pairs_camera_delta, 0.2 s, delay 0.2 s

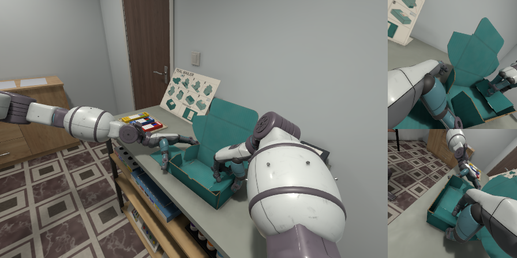R 112 182 608, 2 90 43, -72 -29 64, 22, tips 21 31 153, 22 92 154, 9 54 88. L -42 123 756, 62 72 -32, -72 35 -60, 119, tips 22 38 137, 30 -153 137, 6 -153 138. Base. Camera 509, 5 -87 -48

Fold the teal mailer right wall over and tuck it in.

R: position x=+5 y=+9 z=+0 rotation rx=+11.1 ry=-5.3 rz=+10.7 grip=-16 thumb thumb_x=+0 thumb_y=+3 thumb_z=-1 index index_x=+1 index_y=-7 index_z=-1 middle middle_x=+0 middle_y=+0 middle_z=+0 | L: position x=+2 y=+1 z=+0 rotation rx=+0.0 ry=+0.0 rz=+0.1 thumb thumb_x=+0 thumb_y=+0 thumb_z=+0 index index_x=+0 index_y=+0 index_z=-1 middle middle_x=+0 middle_y=+0 middle_z=+0 | base forward=+0 left=+0 turn_left=+0.0
